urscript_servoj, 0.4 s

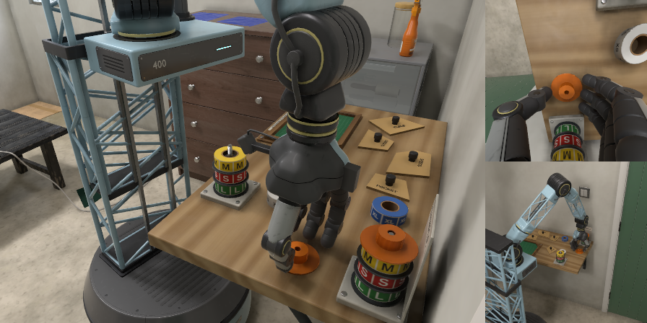R joints 31 40 17 112 -21 31 -95, 638 -181 34, -1 0 -100, -9 100 0, 52, tips 0 -38 176, 30 37 178, 0 37 178, -30 37 178. Torso joints 542. Camera 834 -524 400, -57 64 -51, 75 66 0
servoj([0.5337, 0.7005, 0.2915, 1.9553, -0.3662, 0.5493, -1.6499])
rq_move(168)
set_thumb([0.000, -0.038, 0.176])
set_index([0.030, 0.037, 0.178])
set_middle([0.000, 0.037, 0.178])
set_ring([-0.030, 0.037, 0.178])
set_torso([0.542])

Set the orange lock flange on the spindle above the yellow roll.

servoj([0.5289, 0.7110, 0.2856, 1.9549, -0.3722, 0.5366, -1.6450])
rq_move(186)
set_thumb([0.000, -0.032, 0.175])
set_index([0.030, 0.032, 0.178])
set_middle([0.000, 0.031, 0.178])
set_ring([-0.030, 0.032, 0.178])
